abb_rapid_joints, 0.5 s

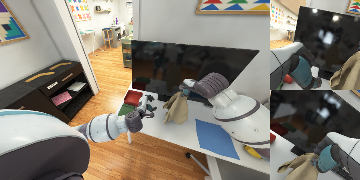R joints 54 38 -48 123 30 -89 49, 631 -76 637, 14 2 -99, 97 17 14, 0, tips 26 54 150, 31 73 155, 6 65 151. L joints 15 42 -45 135 -26 -68 114, 543 93 547, 63 -48 -61, -74 -61 -29, 47, tips 22 -24 153, 29 -92 154, 6 -92 154. Torso joints 569. Base. Head 25 43. Camera 100 36 1080, 66 31 -68, 43 -90 0
T_ROB_R: MoveAbsJ [53.8,37.5,-48.1,123.3,30.1,-88.8,49.2], vmax, fine, tool0;
T_ROB_R: g_MoveTo 0.0;
T_ROB_R: Set_thumb [25.6,54.2,150.0];
T_ROB_R: Set_index [30.6,72.9,155.0];
T_ROB_R: Set_middle [6.1,65.1,151.2];
T_ROB_L: MoveAbsJ [15.2,41.5,-44.6,135.1,-26.0,-68.2,114.5], vmax, fine, tool0;
T_ROB_L: g_MoveTo 47.0;
T_ROB_L: Set_thumb [21.5,-24.3,153.1];
T_ROB_L: Set_index [29.5,-91.5,154.5];
T_ROB_L: Set_middle [5.7,-91.9,154.4];
Set_torso [569.4];
Set_base [0.0,0.0,0.0];
Set_head [25.3,42.8];

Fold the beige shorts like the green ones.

T_ROB_R: MoveAbsJ [53.7,37.5,-48.0,123.3,30.1,-88.7,49.2], vmax, fine, tool0;
T_ROB_R: Set_thumb [25.5,77.5,138.9];
T_ROB_R: Set_index [29.1,49.5,144.6];
T_ROB_R: Set_middle [6.6,61.1,149.0];
T_ROB_L: MoveAbsJ [12.2,26.6,-44.7,129.8,-38.7,-76.8,124.0], vmax, fine, tool0;
T_ROB_L: g_MoveTo 46.9;
T_ROB_L: Set_thumb [21.3,-23.7,153.1];
T_ROB_L: Set_index [29.5,-91.9,154.5];
Set_base [0.0,0.1,0.0];
